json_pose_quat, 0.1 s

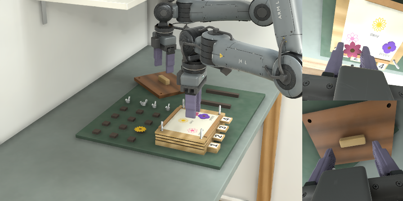R 488 -246 90, 0 0 -100, 80 -60 0, 74. L 234 129 120, 0 0 -100, 7 -100 0, 35. Base. Camera -207 1351 737, 39 -83 -41, -91 -42 -1
{"right": {"position": [0.488, -0.246, 0.090], "rotation": [0.001, -0.893, -0.450, -0.003], "gripper": 0.074}, "left": {"position": [0.234, 0.129, 0.120], "rotation": [0.000, 0.999, 0.035, 0.000], "gripper": 0.035}, "base": [0.000, 0.000, 0.000]}

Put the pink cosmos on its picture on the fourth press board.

{"left": {"position": [0.234, 0.129, 0.118], "gripper": 0.033}}
